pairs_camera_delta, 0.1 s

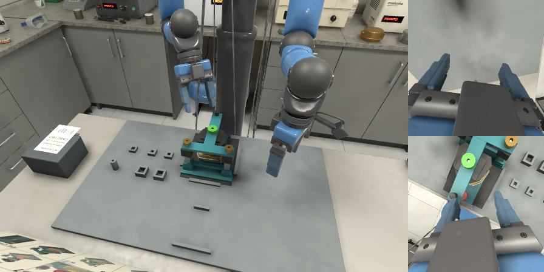R -12 -91 701, 19 94 28, -92 27 -29, 66. L 197 55 592, 1 73 68, 65 -52 56, 94. Base. Camera 1445, -1 -73 -68

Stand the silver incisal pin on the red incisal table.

R: position x=-62 y=+3 z=+9 rotation rx=-0.1 ry=+0.0 rz=+0.2 grip=+28 | L: position x=-1 y=+0 z=+0 rotation rx=+0.0 ry=+0.0 rz=-0.1 | base forward=+0 left=+0 turn_left=+0.0
